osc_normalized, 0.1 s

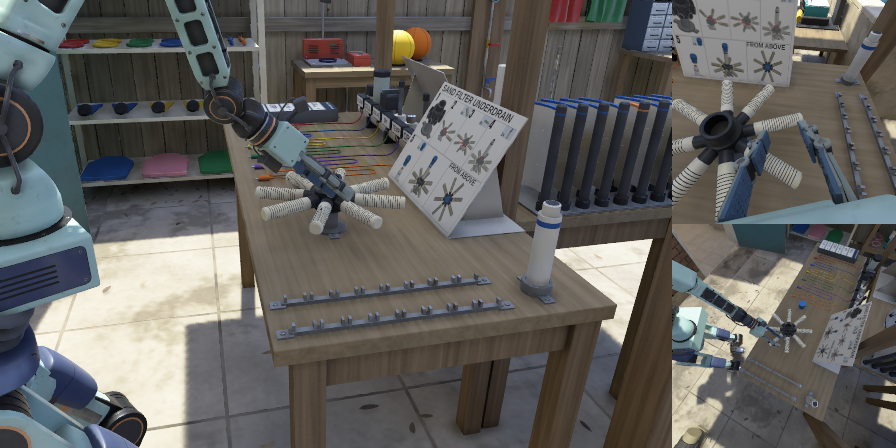R 582 -47 142, 68 -28 -68, -18 -96 22, 51. Base. Camera -94 -804 534, 61 68 -42, 75 -66 2

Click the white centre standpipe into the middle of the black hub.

[0.047, -0.141, 0.006, -0.001, -0.014, -0.029, 0.18, 0.000, 0.000, 0.000]
